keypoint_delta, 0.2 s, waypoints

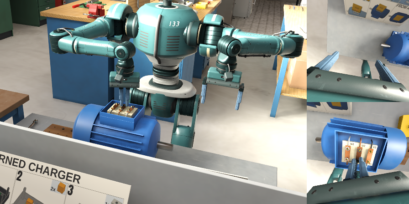R -81 593 1203, 0 100 0, -100 0 -5, 9. L 265 525 1102, -1 100 0, -95 -1 31, 110. Base. Camera 850, 2 44 90, 100 -5 0

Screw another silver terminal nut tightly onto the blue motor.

R500500499489500490511500510 L500500500 B500500500
